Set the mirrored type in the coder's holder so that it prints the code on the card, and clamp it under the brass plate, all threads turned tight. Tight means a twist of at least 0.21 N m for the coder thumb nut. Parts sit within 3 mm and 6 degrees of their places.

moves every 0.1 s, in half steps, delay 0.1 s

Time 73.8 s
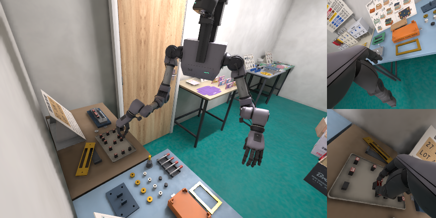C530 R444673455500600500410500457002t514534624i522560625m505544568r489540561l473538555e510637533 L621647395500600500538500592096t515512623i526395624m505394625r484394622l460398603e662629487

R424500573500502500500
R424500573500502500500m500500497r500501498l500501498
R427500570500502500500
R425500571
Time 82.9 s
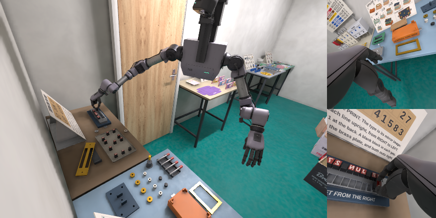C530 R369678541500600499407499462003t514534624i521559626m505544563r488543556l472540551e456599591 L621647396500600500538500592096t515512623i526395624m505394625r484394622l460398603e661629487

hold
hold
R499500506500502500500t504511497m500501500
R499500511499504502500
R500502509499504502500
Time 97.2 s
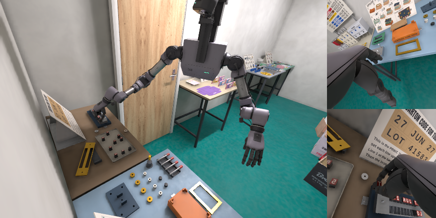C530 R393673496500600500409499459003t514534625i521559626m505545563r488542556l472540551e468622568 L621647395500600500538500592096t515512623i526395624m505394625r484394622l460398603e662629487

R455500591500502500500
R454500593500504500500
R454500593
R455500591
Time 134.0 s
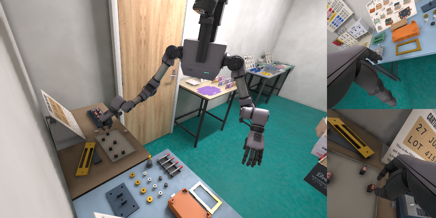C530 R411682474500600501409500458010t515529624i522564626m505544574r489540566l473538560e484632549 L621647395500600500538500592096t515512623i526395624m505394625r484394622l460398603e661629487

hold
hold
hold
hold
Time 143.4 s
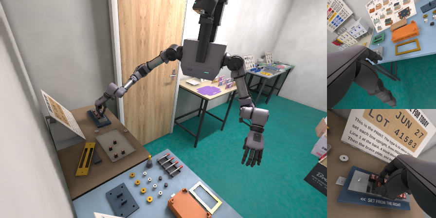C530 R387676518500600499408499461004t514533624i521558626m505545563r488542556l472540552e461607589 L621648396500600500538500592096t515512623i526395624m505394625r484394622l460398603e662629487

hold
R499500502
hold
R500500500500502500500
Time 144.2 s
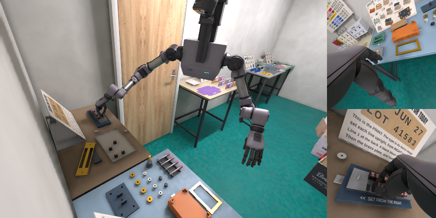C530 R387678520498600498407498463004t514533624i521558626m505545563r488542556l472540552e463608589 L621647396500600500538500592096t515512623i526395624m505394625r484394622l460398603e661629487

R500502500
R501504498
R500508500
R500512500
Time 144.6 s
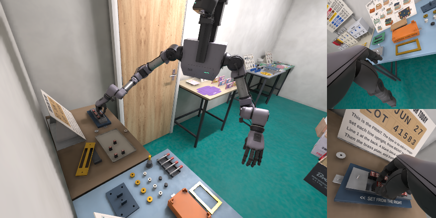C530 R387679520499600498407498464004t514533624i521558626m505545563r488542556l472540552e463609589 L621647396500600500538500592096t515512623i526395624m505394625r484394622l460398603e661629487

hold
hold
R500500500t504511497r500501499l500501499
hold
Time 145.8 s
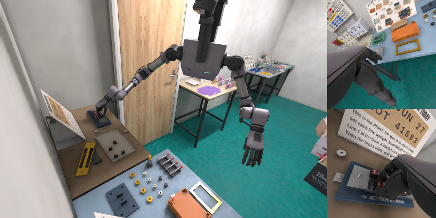C530 R387682520499600498407498464007t514531625i522560626m505545563r488542557l472540552e464611588 L621647395500600500538500592096t515512623i526395624m505394625r484394622l460398603e661629487

R503496499t500497500m500500502r500500501l500500501
R509480487t501500500i500504500r500499502
R518466471m500499502l500499502
R536472444500498500500i500501500m500499504r500499504l500499503
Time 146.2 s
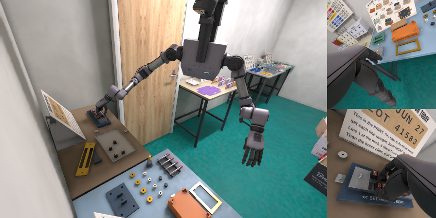C530 R388679518498600498407498464012t514527624i522564626m505545565r488541558l472539552e464610588 L621647396500600500538500592096t515512623i526395624m505394625r484394622l460398603e661629487

R550488422m500500506r500499505l500499504
R561500410501498498500t500501500m500500506r500499506l500499504
R560500407501496498500m500500505l500499504
R555500412r500500503
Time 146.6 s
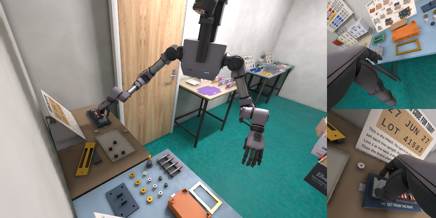C530 R399676502499600499407498463011t515528624i522564626m505544571r489540564l473538557e469618581 L621647395500600500538500592096t515512623i526395624m505394625r484394622l460398603e661629487

R556500410m500500502
R559500409503498499500
R559500409503496499500
R558500411
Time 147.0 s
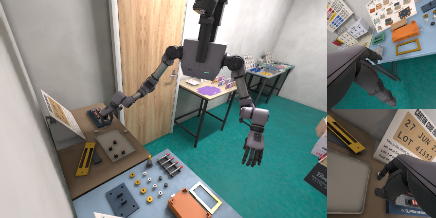C530 R411676483499600500408499461010t515529624i522564626m505544574r489540566l473538559e479630563 L621647395500600500538500592096t515512623i526395624m505394625r484394622l460398603e661629487

R557502412500498500500
R556502414500498500500
R556502414500496500500
R552516421
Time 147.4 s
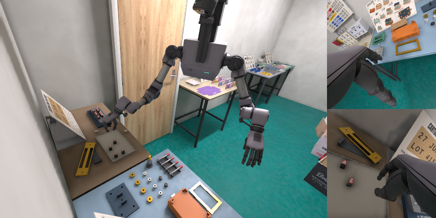C530 R423676464499600500409499459010t515529624i522564626m505544574r489540566l473538559e491634543 L621647396500600500538500592096t515512623i526395624m505394625r484394622l460398603e661629487

R541532438
R523540465
R507536486
R500522500
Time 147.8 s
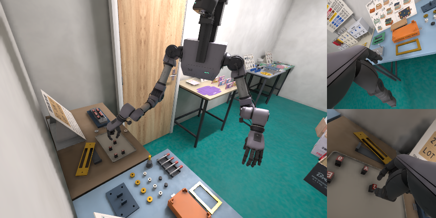C530 R430682453499600500409500458010t515529624i522564626m505544574r489540566l473538559e499634531 L621647395500600500538500592096t515512623i526395624m505394625r484394622l460398603e661629487

hold
hold
hold
R500512500501496498500t501503500i500496500
R501522503501494498500t500504500i499495500
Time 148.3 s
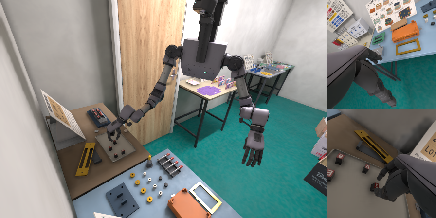C530 R430685453499600500409499458010t515529624i522564626m505544574r489540566l473538559e499634530 L621647395500600500538500592096t515512623i526395624m505394625r484394622l460398603e661629487

R501520503i499495500
R502510501t500503500i499495500
Rt501500500i500498499
R500496500t501505499i499494498m500500499r500500499l500500499
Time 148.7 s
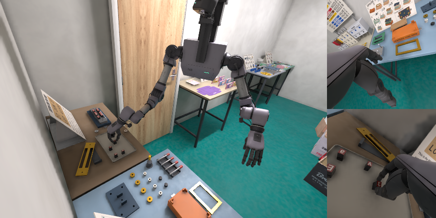C530 R430688453500600501410500456005t515532624i522560626m505544574r489540566l473538559e499634531 L621647396500600500538500592096t515512623i526395624m505394625r484394622l460398603e661629487

R499474502t501510497i499491496m500500497r500500497l500500497
R497448505
R485434519t501510497i499491497m500500497r500500497
R472434540m500500497r500500497l500500498
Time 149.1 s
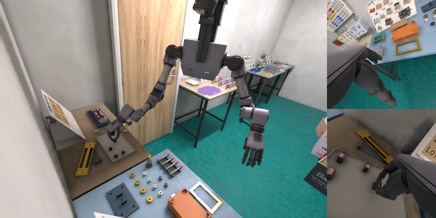C530 R430683453500600500410500456003t514533624i521558625m505544571r489540563l473538557e498634532 L621647395500600500538500592096t515512623i526395624m505394625r484394622l460398603e661629487

R458456564500502500500t502509498m500500497l500500498
R448482581t503509498i499490497m500500497r500500497l500500498
R442496589500502500500m500500497l500501498
R442500589500504500500m500500497r500501497l500501498
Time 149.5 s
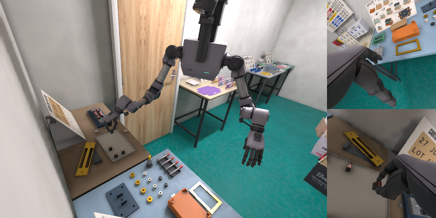C530 R422673466500600500410500457003t514533624i521559626m505544568r489540560l473538554e490634544 L621647395500600500538500592096t515512623i526395624m505394625r484394622l460398603e662629487

R440500588
R441500591500502500500m500500497r500501498l500501498
R441498591500502500500
R441500591500504500500
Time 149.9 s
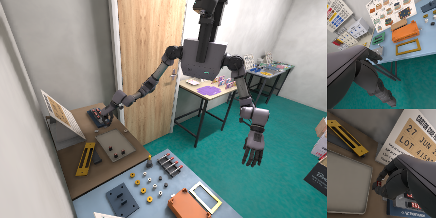C530 R411673482500600500409500458003t514533624i521558626m505544565r488541557l473538552e478629563 L621647395500600500538500592096t515512623i526395624m505394625r484394622l460398603e662629487

R440500588m500501499r500501499l500501499
R441500587498504499500
R444504586
R451510576499502502500
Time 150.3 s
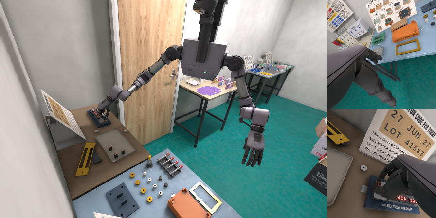C530 R399673502500600500408500460003t514533624i521558626m505544563r488542556l472540551e467616581 L621647395500600500538500592096t515512623i526395624m505394625r484394622l460398603e662629487

R468522549
R487528520
R498522504
hold
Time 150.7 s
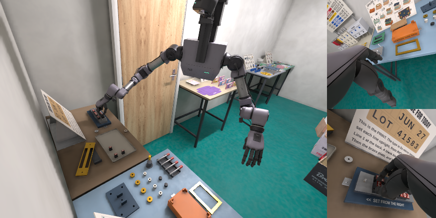C530 R390677515500600499408499461004t514533624i521558626m505545562r488542556l472540550e463610588 L621647396500600500538500592096t515512623i526395624m505394625r484394622l460398603e662629487

hold
hold
R499500506499502502500
R498500512
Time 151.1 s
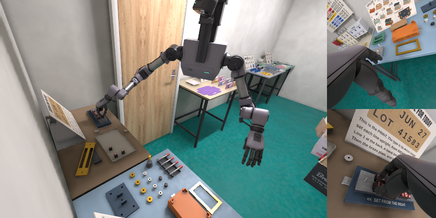C530 R390678515499600499408499462004t514533624i521558626m505545562r488542556l472540550e464611587 L621647396500600500538500592096t515512623i526395624m505394625r484394622l460398603e661629487

R497502510
hold
R500502500
R502504501
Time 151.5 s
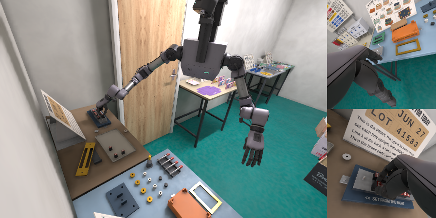C530 R389678517499600499407498462004t514533624i521558626m505545562r488542556l472540550e464610588 L621647396500600500538500592096t515512623i526395624m505394625r484394622l460398603e661629487

R502508501
R500512500
hold
hold
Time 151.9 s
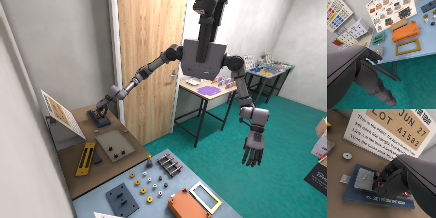C530 R390680517499600499407498462004t514533624i521558626m505545562r488542556l472540550e465611588 L621647396500600500538500592096t515512623i526395624m505394625r484394622l460398603e661629487

hold
hold
R500506500t502507498i499493497
R500510500t501502499i500498499
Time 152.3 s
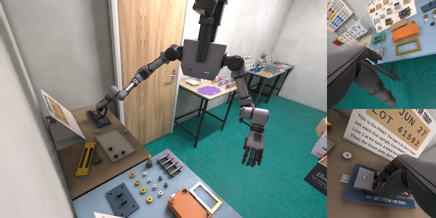C530 R390680517499600499407498462004t514533624i521558626m505545562r488542556l472540550e465612588 L621647395500600500538500592096t515512623i526395624m505394625r484394622l460398603e661629487

Rt500499500i500501500
hold
R500500500t500499500i500501500
R502502501t500499500i500501500
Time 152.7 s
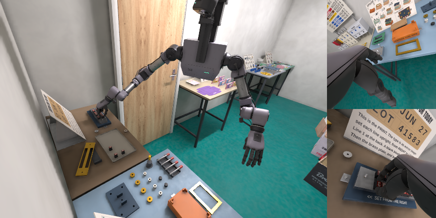C530 R390682517499600499407498462006t514532624i522560626m505545562r488542556l472540550e465613587 L621647395500600500538500592096t515512623i526395624m505394625r484394622l460398603e661629487

Rt500497500i500503500
R502496501t500497500
R503472495t500499500m500500501
R509448487i500502500m500499505r500498505l500499504
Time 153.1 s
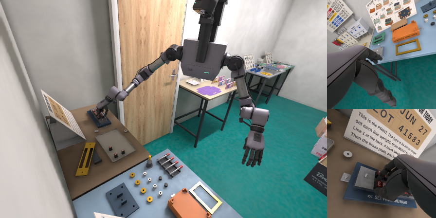C530 R390681517499600499407498462010t514529624i522562626m505545562r488542556l472540550e465612587 L621647395500600500538500592096t515512623i526395624m505394625r484394622l460398603e661629487

R527448462t501500500m500498507r500497506l501498506
R547460436m500498508r500498506l501498506
R561480417m500500506r500500505l500499504
R564490412m500501504r500500504l500500503
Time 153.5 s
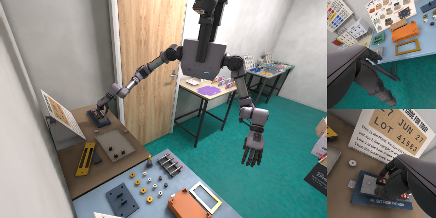C530 R395672509498600499407498462010t515529624i522564626m505543569r489540562l473538556e464611587 L621648396500600500538500592096t515512623i526395624m505394625r484394622l460398603e661629487

R563496413l500500502
R563496413m500500502
R566496413m500500501
R568494409
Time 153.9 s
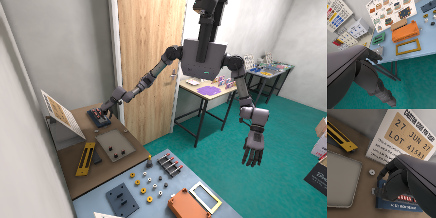C530 R409670491499600499407498462010t515529624i522564626m505543574r489540565l473538559e475626571 L621647396500600500538500592096t515512623i526395624m505394625r484394622l460398603e661629487

R567496411501500498500
R563496413
R564496412
R564496412
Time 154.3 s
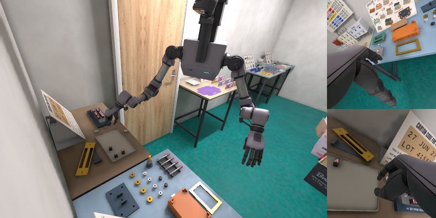C530 R423669472499600499407499463010t515529624i522564626m505543574r489540566l473538559e489635550 L621647395500600500538500592096t515512623i526395624m505394625r484394622l460398603e661629487

R562496415
R558496424
R544498442
R529498461
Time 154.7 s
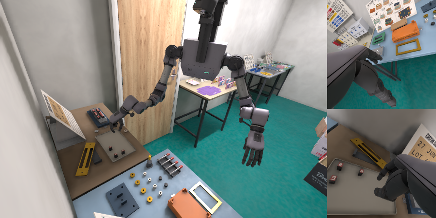C530 R436668454499600499407499463010t515529624i522564626m505543574r489540566l473538559e502635531 L621647395500600500538500592096t515512623i526395624m505394625r484394622l460398603e661629487

R512498481
R503500495
hold
hold
